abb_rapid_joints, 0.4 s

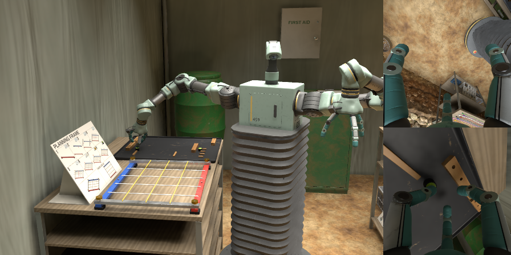R joints 68 114 -105 83 -122 64 -81, 62 -820 49, -16 -39 -91, -69 -62 39, 44, tips 0 -31 147, 26 15 146, -26 15 146. L joints 123 71 -94 106 -132 148 -112, 382 416 328, 0 0 -100, 0 -100 0, 142, tips 0 82 147, 71 -41 147, -71 -41 147. Torso joints 345. Base. Camera 1870 638 743, -83 -49 -26, -51 86 -2
T_ROB_R: MoveAbsJ [68.5,114.0,-104.8,82.9,-122.5,63.9,-81.0], vmax, fine, tool0;
T_ROB_R: g_MoveTo 44.0;
T_ROB_R: Set_thumb [0.0,-30.7,146.8];
T_ROB_R: Set_index [25.8,14.5,146.2];
T_ROB_R: Set_middle [-25.6,15.2,146.4];
T_ROB_L: MoveAbsJ [123.0,70.8,-94.0,106.0,-131.5,148.3,-111.7], vmax, fine, tool0;
T_ROB_L: g_MoveTo 142.1;
T_ROB_L: Set_thumb [0.0,82.0,146.6];
T_ROB_L: Set_index [71.1,-41.1,146.5];
T_ROB_L: Set_middle [-71.1,-41.0,146.5];
Set_torso [344.9];
Set_base [0.0,0.0,0.0];

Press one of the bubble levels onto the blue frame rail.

T_ROB_R: MoveAbsJ [67.8,117.1,-104.7,87.7,-124.4,64.2,-78.9], vmax, fine, tool0;
T_ROB_R: g_MoveTo 47.0;
T_ROB_R: Set_thumb [0.0,-34.1,147.9];
T_ROB_R: Set_index [25.8,14.6,146.2];
T_ROB_R: Set_middle [-25.6,15.3,146.4];
Set_base [0.1,0.0,0.0];
